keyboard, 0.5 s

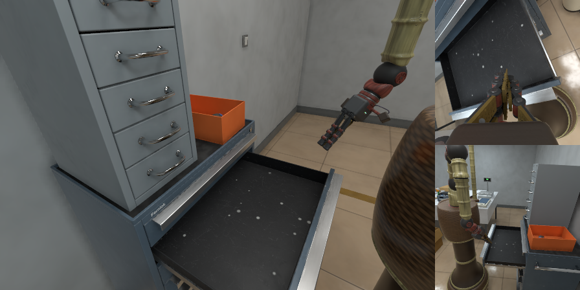R 367 391 666, -57 82 -6, 69 52 50, 0. Camera 606, -3 49 87, 100 6 0

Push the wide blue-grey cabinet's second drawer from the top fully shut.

> d84 f60 s56 k8 e19 j3
